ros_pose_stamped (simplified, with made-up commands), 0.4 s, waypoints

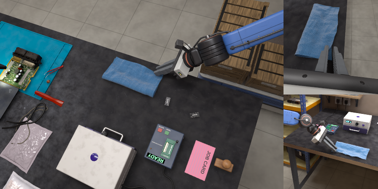R -549 -561 804, -69 -16 -70, 0 98 -22, 14. Camera -346 -953 1694, -24 28 -93, 92 37 -13
pose: {position: {x: -0.5492, y: -0.5612, z: 0.8040}, orientation: {x: -0.040, y: -0.921, z: 0.103, w: 0.372}}
gripper: {position: 0.0139}

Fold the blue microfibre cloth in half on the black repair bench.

pose: {position: {x: -0.5317, y: -0.5373, z: 0.8110}, orientation: {x: -0.020, y: -0.925, z: 0.046, w: 0.376}}
